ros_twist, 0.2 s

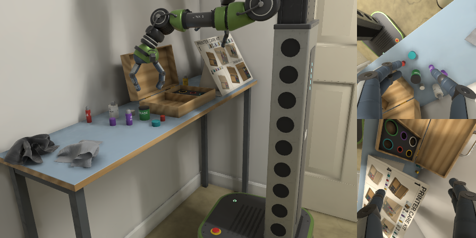R 294 -175 293, 64 -7 -77, 72 39 57, 126, tips 0 -75 146, 12 74 147, -12 74 147. L 346 301 161, 0 0 -100, 71 71 0, 60, tips 0 39 145, 12 -38 147, -12 -38 147. Base. Camera -315 1298 443, 45 -83 -33, -89 -46 -4

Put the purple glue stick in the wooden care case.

right_twist: {linear: {x: 0.004, y: 0.005, z: -0.001}, angular: {x: 0.00, y: 0.00, z: 0.00}}
right_gripper: {position: 0.126}
right_thumb: {thumb_x: 0.000, thumb_y: 0.000, thumb_z: 0.000}
right_index: {index_x: 0.000, index_y: 0.000, index_z: 0.000}
right_middle: {middle_x: 0.000, middle_y: 0.000, middle_z: 0.000}
left_twist: {linear: {x: 0.005, y: 0.004, z: -0.003}, angular: {x: -0.01, y: 0.01, z: 0.00}}
left_gripper: {position: 0.060}
left_thumb: {thumb_x: 0.000, thumb_y: 0.000, thumb_z: 0.000}
left_index: {index_x: 0.000, index_y: 0.000, index_z: 0.000}
left_middle: {middle_x: 0.000, middle_y: 0.000, middle_z: 0.000}
cmd_vel: {linear: {x: 0.139, y: 0.171}, angular: {z: -0.27}}
